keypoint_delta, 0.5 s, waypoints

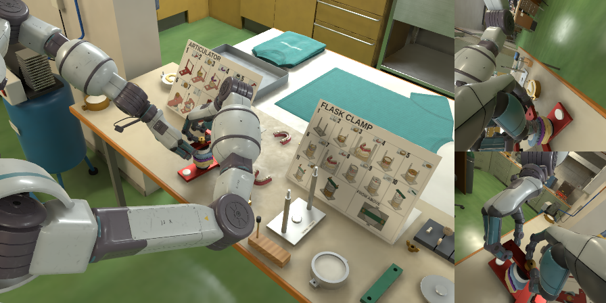R -88 926 1160, -2 100 1, -86 -2 50, 3, tips 13 40 134, 38 72 136, 8 56 88. L -142 929 1110, 45 81 37, -64 0 77, 26, tips 22 -33 153, 30 -80 154, 7 -80 154. Base. Camera 1051, 0 64 77, 100 0 0

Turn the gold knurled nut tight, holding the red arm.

R500500500496501502504501497t513501498i490498498m500500500 L500500500509500489490500511t503482495i500511497m499505499 B500499500
